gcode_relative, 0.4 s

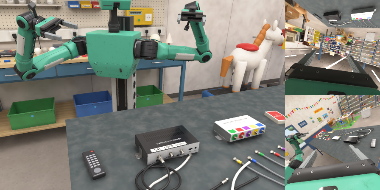R 564 -12 377, 4 98 -19, 95 -10 -31, 110. L 272 506 415, 96 5 -28, -7 100 -4, 110. Camera 1405 548 492, -89 -23 -40, -25 97 1

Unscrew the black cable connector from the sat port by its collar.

T2 G91 G1 X59.6 Y-24.7 Z26.9 A-15.8 B-5.9 C-13.7 S110.0
